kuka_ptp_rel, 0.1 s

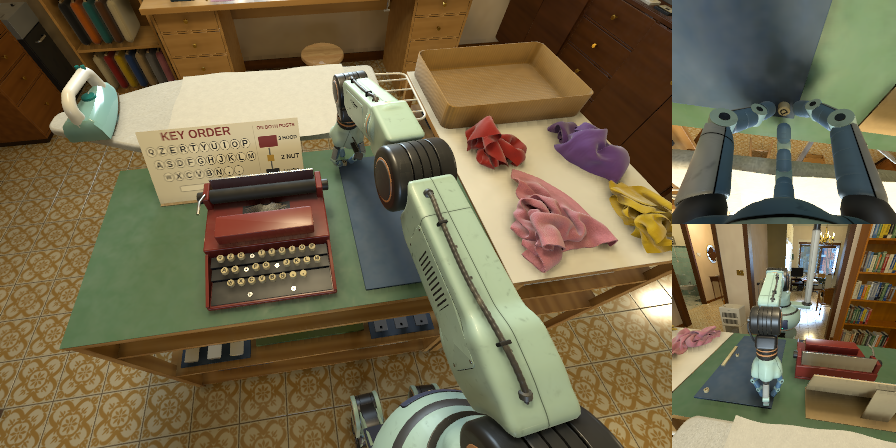R joints -6 69 30 -1 65 -65, 718 79 855, 13 1 -99, 32 94 5, 23, tips 0 -20 146, 17 10 147, -17 10 146. Torso joints 277. Base. Head -8 56. Camera 43 200 1515, 55 -8 -83, -14 -99 0

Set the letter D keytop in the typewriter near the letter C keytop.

PTP_REL {A1 0.04, A2 1.67, A3 -3.00, A4 0.13, A5 1.78, A6 -0.09}
